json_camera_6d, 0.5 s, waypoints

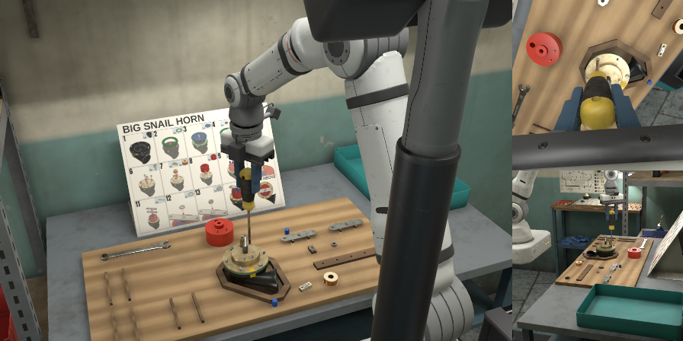R -17 30 1172, 2 87 50, 80 29 -53, 31. Base. Camera 1704, -1 -87 -50
{"arm": {"position": [-0.017, 0.030, 1.172], "rotation": [0.601, -0.406, 0.689, 0.799, 0.285, -0.529], "gripper": 0.031}, "base": [0.000, 0.000, 0.000]}

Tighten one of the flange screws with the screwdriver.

{"arm": {"position": [-0.016, 0.031, 1.173], "rotation": [0.961, -0.142, 0.238, 0.277, 0.472, -0.837], "gripper": 0.022}, "base": [0.000, 0.000, 0.000]}
